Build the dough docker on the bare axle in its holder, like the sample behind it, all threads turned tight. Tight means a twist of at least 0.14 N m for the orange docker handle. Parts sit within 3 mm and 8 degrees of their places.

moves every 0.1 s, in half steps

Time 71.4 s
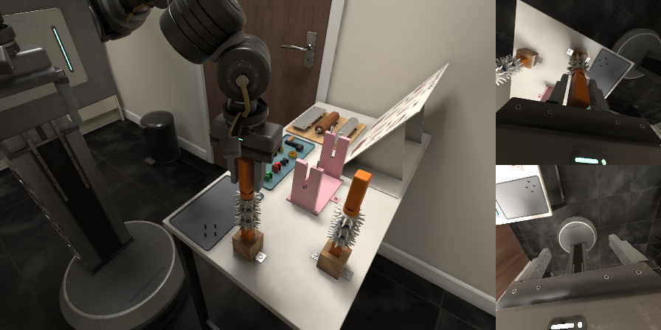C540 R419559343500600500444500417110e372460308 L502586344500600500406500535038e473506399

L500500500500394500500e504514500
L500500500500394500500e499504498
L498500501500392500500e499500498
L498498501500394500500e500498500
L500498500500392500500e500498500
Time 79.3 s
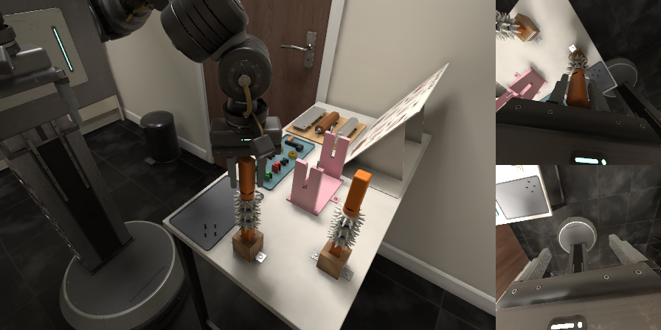C540 R419559343500600500444500417110e372460308 L502586344500600500401500486038e474507399

L498500501500394500500e501500502
L500500500500392500500e498494501
L500498500500392500500e498496501
L500500500500392500500e500502500
L500500500500392500500e500500500
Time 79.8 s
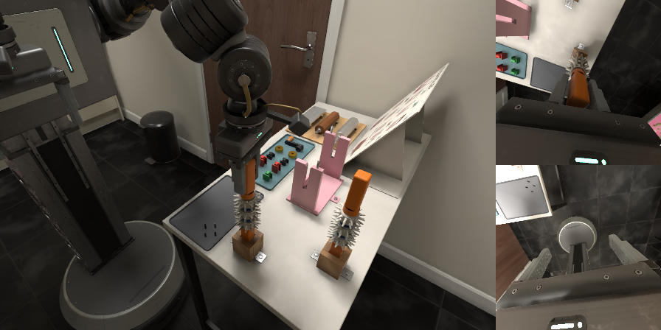C540 R419559343500600500444500417110e372460308 L502586344500600500460500409038e474507399

L500500500500392500500e500500500
L500500500500392500500e500500500
L500500500500392500500e500498500
L498500501500392500500
L498498501500394500500e500500500
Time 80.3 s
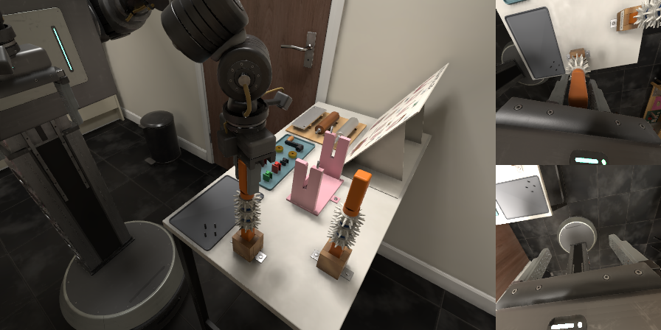C540 R419559343500600500444500417110e372460308 L502586344500600500556500417038e474508399

L500500500500392500500e498496501
L500498500500392500500e497496499
L500500500500394500500e499500498
L501500502500394500500e502504499
L500500500500392500500e500500500
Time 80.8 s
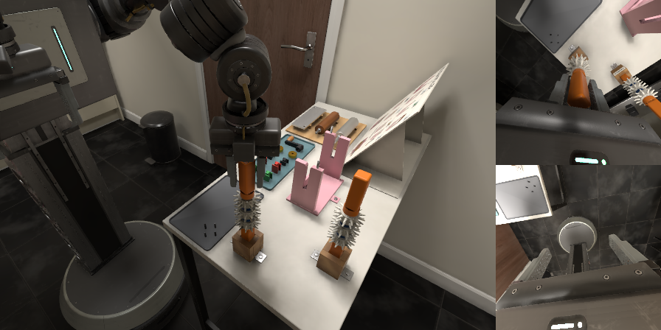C540 R419559343500600500444500417110e372460308 L502586344500600500600500503038e474507399

L500500500500392500500e498496501
L500498500500400500500
L498500501500438500500
L498500501500478500500
hold
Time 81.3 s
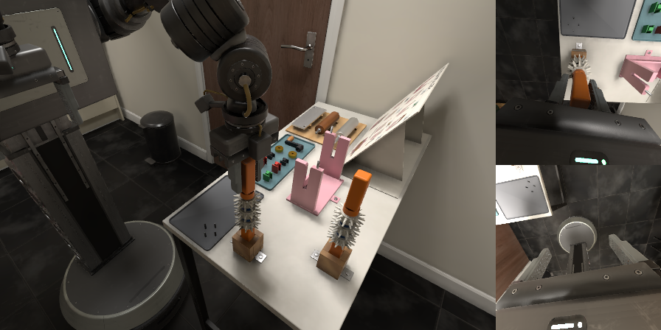C540 R419559343500600500444500417110e372460308 L502586344500600500575500567038e474508399

L501500502500500500481
hold
L500500500
hold
hold
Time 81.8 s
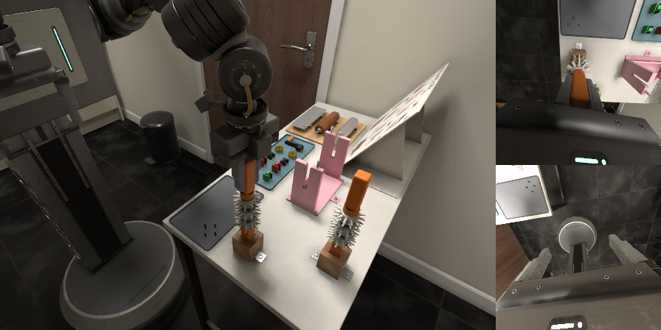C540 R419559343500600500444500417110e372460308 L502586344500600500575500567024e474508399

hold
L500500500500502500494
hold
L500500500500500500500
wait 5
L500502500
hold
hold
L500502500500532500506e497488503
